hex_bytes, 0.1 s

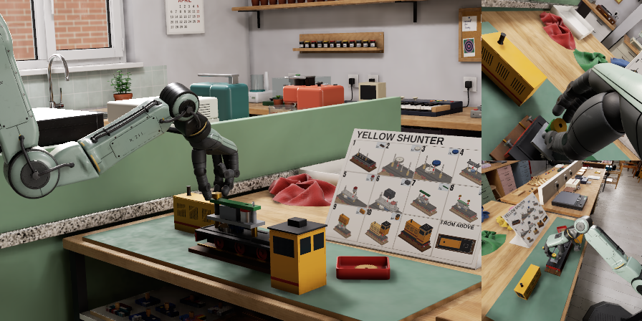R -75 373 1812, 4 100 4, 57 -6 82, 27, tips 24 35 148, 30 80 150, 8 80 150, -13 48 80. Camera 532, -1 17 99, 100 4 0

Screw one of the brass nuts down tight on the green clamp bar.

80580280D812824617BF5800800800800800800800800800800800800
